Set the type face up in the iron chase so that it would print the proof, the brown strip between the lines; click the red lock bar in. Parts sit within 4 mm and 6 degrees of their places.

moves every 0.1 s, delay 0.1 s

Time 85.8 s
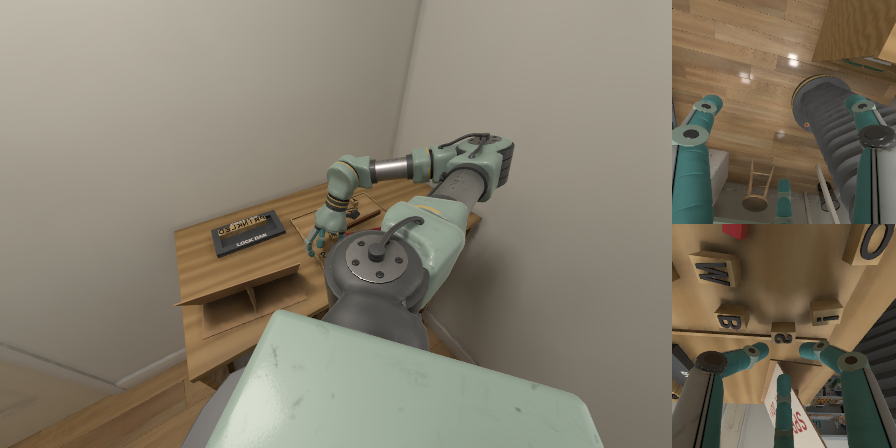C543 R485629355471593479513482402041t500472646i524514646m475514647e568555349 L388583217500600500528500596142t500582647i571459647m429459647e391538148 E426543

hold
hold
hold
R501504499
R501510500500499500500
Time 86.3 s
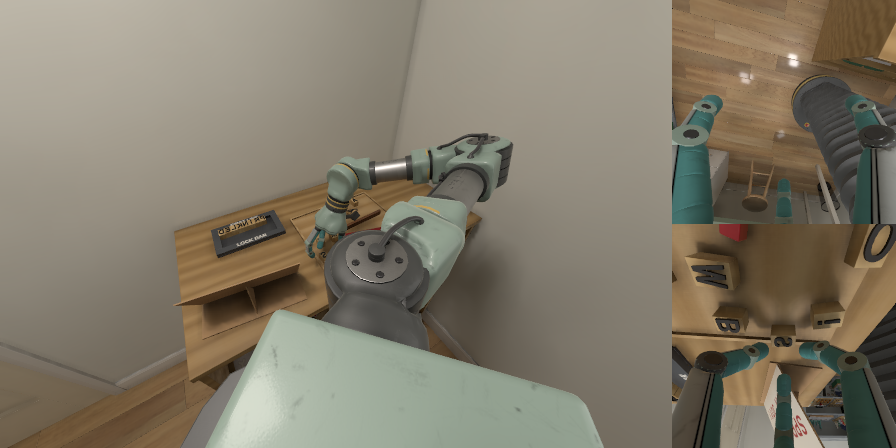C543 R485629356471593479513482402041t500472646i524514646m475514647e567555349 L388583217500600500528500596142t500582647i571459647m429459647e391538148 E426543

R501513500
R501511500
R500507499
hold
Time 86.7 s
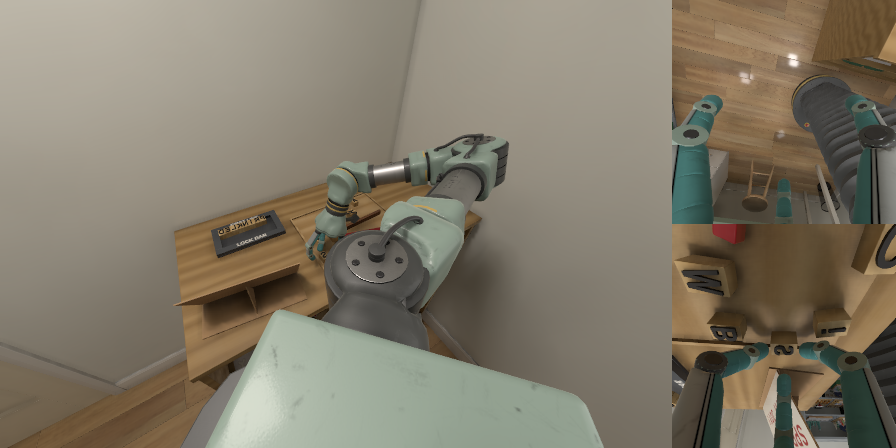C543 R485633356471593479513482403041t500472646i524514646m475514647e566556350 L388583217500600500528500596142t500582647i571459647m429459647e391538148 E426543

hold
Rt500503500i497498500m504498499
R501498499t500504500i496498500m505497499
Rt500504500i496498500m505497500
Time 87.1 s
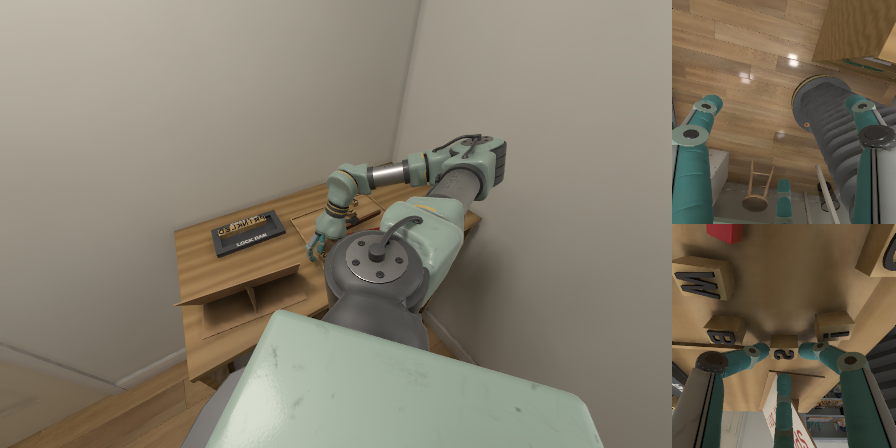C543 R485634356471593479513482403036t500474646i522513646m478513646e566556350 L388583217500600500528500596142t500582647i571459647m429459647e391538148 E426543

Rt500504500i496498500m504498500
Rt500501500i499499500m501500500
Rt500502499i497497498m502499499
R501497499
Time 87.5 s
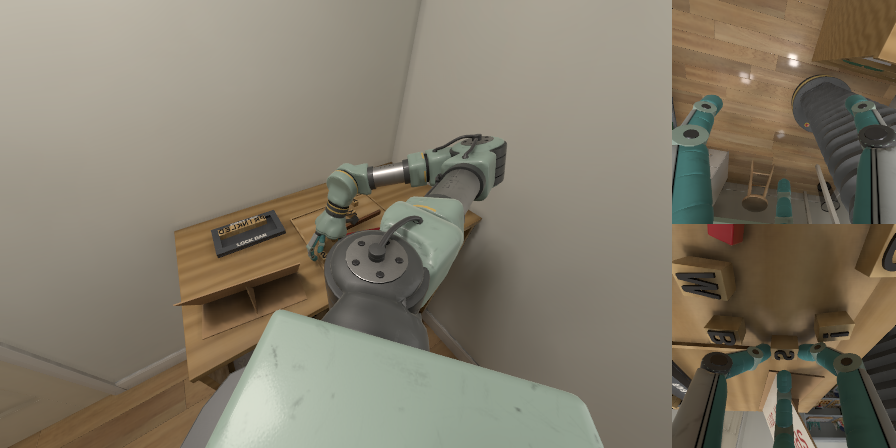C543 R485634356471593479513482403032t500475647i521513647m481511646e566556350 L388583217500600500528500596142t500582647i571459647m429459647e391538148 E426543

R501492499t500504499i496496498m502498499
R501485499
R500478498
R501476498e503498497
